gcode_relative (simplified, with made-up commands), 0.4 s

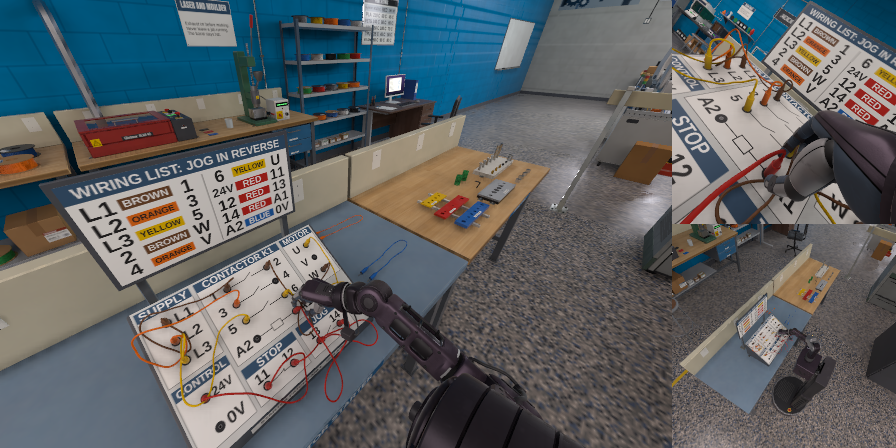R 453 -263 147, 45 25 -86, 79 35 51, 14, tips 12 20 104, 13 56 106, 6 37 62, -8 34 55, -18 33 50. Base. Head -43 35. Camera 114 -64 670, 60 -56 -58, -69 -73 0

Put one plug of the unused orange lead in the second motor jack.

G91 G1 X1.5 Y0.7 Z0.6 A0.0 B0.0 C0.0 S14.5
M100 (index) 0.1 1.9 -1.3
